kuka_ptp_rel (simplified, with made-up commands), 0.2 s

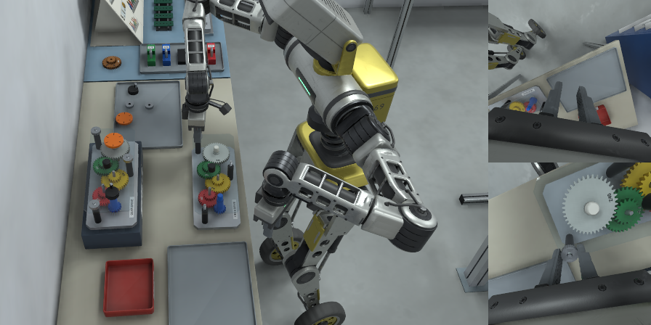R joints 98 48 -113 123 -95 72 -83, 354 -169 944, 0 0 -100, 38 93 0, 26. L joints 135 77 -117 122 -73 100 -9, 333 325 1122, 0 0 -100, 80 59 1, 26. Torso joints 467. Base. Camera 726 1016 2261, -27 -60 -76, -93 36 5

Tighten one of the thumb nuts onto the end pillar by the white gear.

R: PTP_REL {A1 -1.19, A2 0.12, A3 1.44, A4 -0.39, A5 0.14, A6 1.06, A7 21.65}
R: GRIP(0.1)
